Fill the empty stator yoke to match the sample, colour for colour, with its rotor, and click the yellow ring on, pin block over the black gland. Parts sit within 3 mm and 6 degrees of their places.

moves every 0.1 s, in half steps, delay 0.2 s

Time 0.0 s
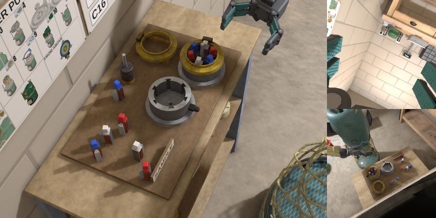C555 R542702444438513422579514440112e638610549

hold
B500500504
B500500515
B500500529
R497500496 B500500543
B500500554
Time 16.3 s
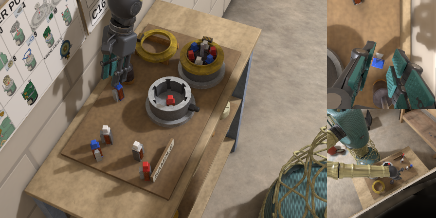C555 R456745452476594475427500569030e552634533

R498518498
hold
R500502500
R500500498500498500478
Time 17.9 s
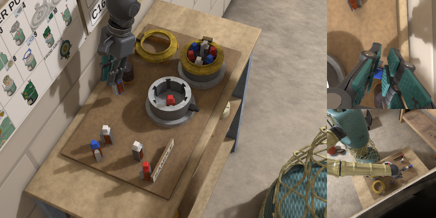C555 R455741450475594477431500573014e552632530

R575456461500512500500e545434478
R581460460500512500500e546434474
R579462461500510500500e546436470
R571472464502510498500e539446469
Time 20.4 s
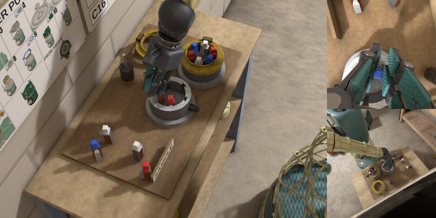C555 R485741436471594481444500583014e563606510

R500516500
R500506498
hold
hold
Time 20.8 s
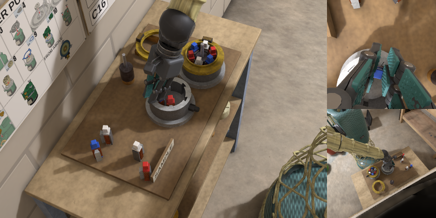C555 R485746435471594481445499583014e561606507

R500502498500500500510
R500502498500500500503
hold
R500500500
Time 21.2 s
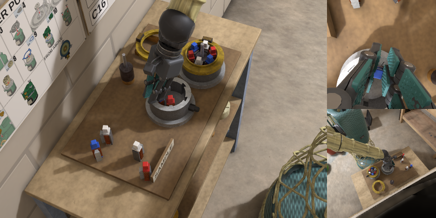C555 R485746435471594481445499583015e561606507

hold
hold
hold
hold
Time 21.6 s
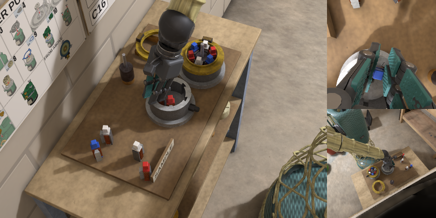C555 R484746435471594481445499583017e561606506

hold
R502490500
R502478500
R499464496500498500500
R498458490500494498513e514508536
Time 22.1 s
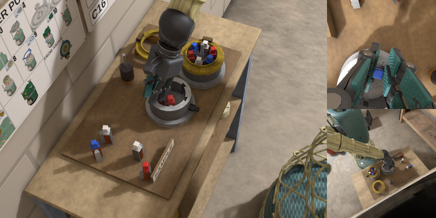C555 R485744435471594481445499583017e562606508

R496468476500486498500e500520535
R493486461500478500500e482530523
R491500445500472500500e466538514
R491506437500466500500e457546509
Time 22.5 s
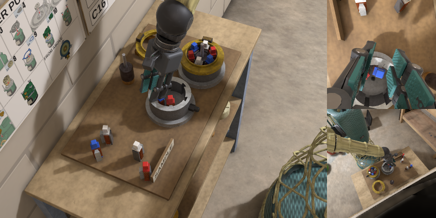C555 R484738432473594479438500579030e564607513

R489508437500464500500e454548506
R490510439498466500500e454550504
R489510437498466500500e453552500
R491508437500464500500e454552493
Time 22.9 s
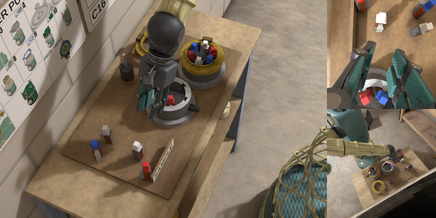C555 R482739418479594473421500561030e555617515

R491508437500464500500e456552489
R491510437500466500500e455552485
R492510439500466500500
R492508439498466500500
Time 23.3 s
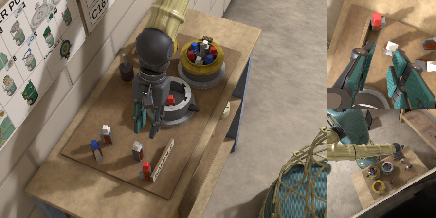C555 R480741404487594469407500538030e545628513

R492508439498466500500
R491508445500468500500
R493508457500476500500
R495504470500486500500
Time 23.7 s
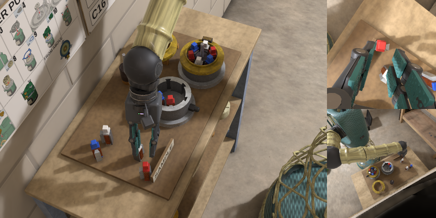C555 R478743391496594466401500512030e536638508

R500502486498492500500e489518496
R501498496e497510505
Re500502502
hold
